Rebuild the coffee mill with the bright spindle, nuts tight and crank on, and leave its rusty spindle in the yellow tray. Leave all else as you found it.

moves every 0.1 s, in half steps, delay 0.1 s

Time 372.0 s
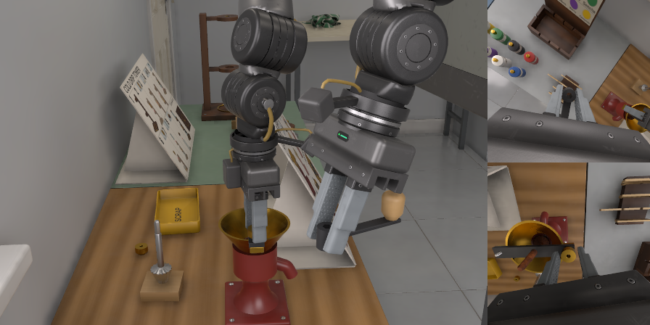C522 R502607446500600500522500402034e507499495 L518576384468594486459500591023e566483346

R502500501500526500500
R502500501500574500500
R500500500500610500500
R500500500500624500500
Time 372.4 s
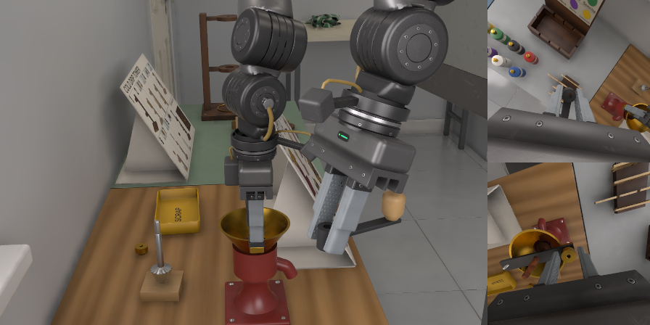C522 R502607446500600500478500402034e505502497 L518576384468594486459500591023e566483346

R500500500500626500500
R500500500500628500500
R502500501500628500500
R501500503500626500500
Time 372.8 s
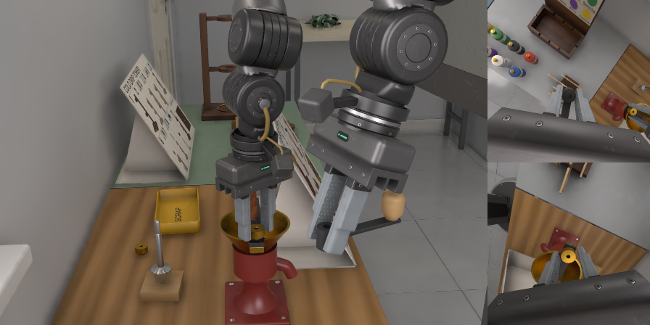C522 R502607446501600500410501457034e502509500 L518576384468594486459500591023e566483346

R500500500499624502500
R500500500500626500500e496524502
R500500500500624500500e498506503
R500500500500626500500e502500497
